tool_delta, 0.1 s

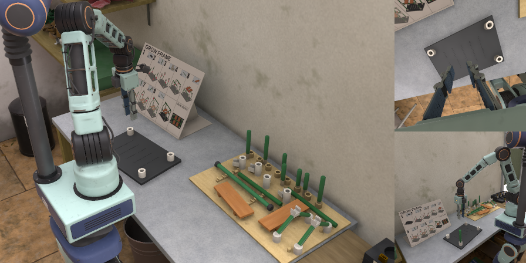R -268 964 1576, 3 100 2, 58 0 -81, 34. Base. Camera 2012, -1 56 83, 100 1 0

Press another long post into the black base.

R539539499499503500500 B500500500
